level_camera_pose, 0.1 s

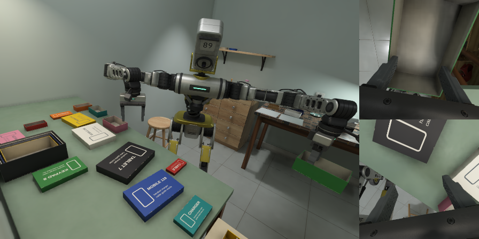R -184 364 756, 0 100 0, -97 1 -23, 78. L 540 349 521, 0 100 0, -78 0 -63, 71. Base. Camera 526, 5 41 91, 99 -11 0
R454591439500600500403501477078 L635587380500600500422500437071 B500500500

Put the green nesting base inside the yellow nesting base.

L635587380500600500422500437075 B497500500
